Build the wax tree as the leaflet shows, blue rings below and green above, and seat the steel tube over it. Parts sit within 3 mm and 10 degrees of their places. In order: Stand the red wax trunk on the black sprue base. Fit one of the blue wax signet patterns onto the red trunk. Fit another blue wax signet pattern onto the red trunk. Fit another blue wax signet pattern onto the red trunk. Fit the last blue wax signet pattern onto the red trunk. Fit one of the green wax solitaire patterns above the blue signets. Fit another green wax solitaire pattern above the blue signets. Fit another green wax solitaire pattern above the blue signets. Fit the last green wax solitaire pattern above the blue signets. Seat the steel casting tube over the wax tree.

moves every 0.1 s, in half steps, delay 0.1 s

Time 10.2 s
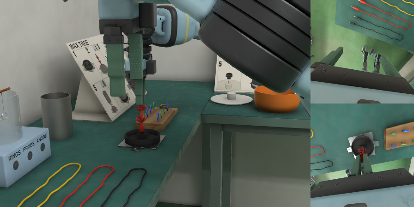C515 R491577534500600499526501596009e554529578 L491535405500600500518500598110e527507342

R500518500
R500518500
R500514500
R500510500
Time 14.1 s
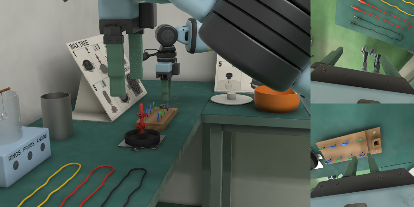C515 R511588594500600500526500597031e588538595 L491535404500600500518500598110e527507342

R500516500
R500526500
R500532500
R500526500
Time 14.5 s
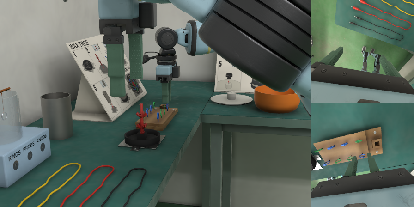C515 R511591594500600500526500597031e588539595 L491535404500600500518500598110e527507342

R500518500
R500508500
hold
hold
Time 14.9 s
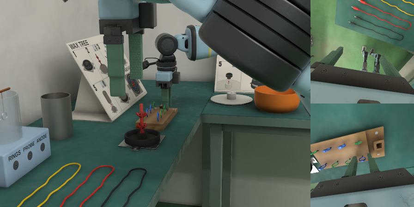C515 R511596594500600500526500597031e588540595 L491535405500600500518500598110e527507342

R500500500500500500496
hold
hold
R500500500500500500496
hold
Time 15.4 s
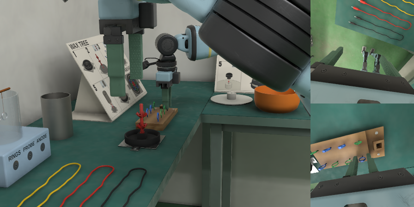C515 R511596594500600500526500597022e588540595 L491535405500600500518500598110e527507342

R500500500500500500496
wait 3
R500500500500500500496
hold
hold
R500494500
R499484498
